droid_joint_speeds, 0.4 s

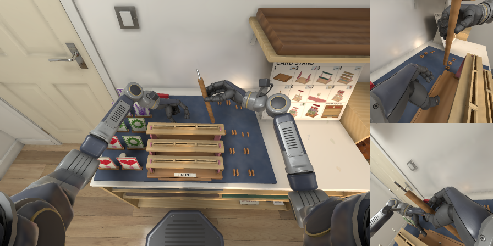R joints 52 34 -56 90 90 -57 16, 535 -83 256, -9 94 -33, 99 12 7, 12, tips 15 34 124, 22 62 125, 4 60 125, -13 58 121, -28 58 109. L joints 25 45 -52 62 83 -71 -16, 524 14 117, -44 -47 -76, -73 68 0, 46, tips 15 -16 124, 23 -77 125, 7 -77 125, -10 -40 66, -22 -39 59. Torso joints 632. Base. Head 0 54. Camera 107 0 683, 58 0 -82, 0 -100 0

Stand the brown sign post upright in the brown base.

[-0.49, 0.09, 0.20, -0.64, 0.75, -0.30, -0.61, 1.00, 0.000, 0.000, 0.000, 0.000, 0.000, 0.000, 0.000, 0.000, 0.000, 0.000, 0.000, 0.000, 0.000, 0.000, 0.000, 0.00, 0.00, 0.00, 0.00, 0.00, 0.00, 0.00, 0.52, 0.000, 0.000, 0.000, 0.000, 0.000, 0.000, 0.000, 0.000, 0.000, 0.000, 0.000, 0.000, 0.000, 0.000, 0.000, 0.000, 0.000, 0.000, 0.000, 0.00, 0.00]
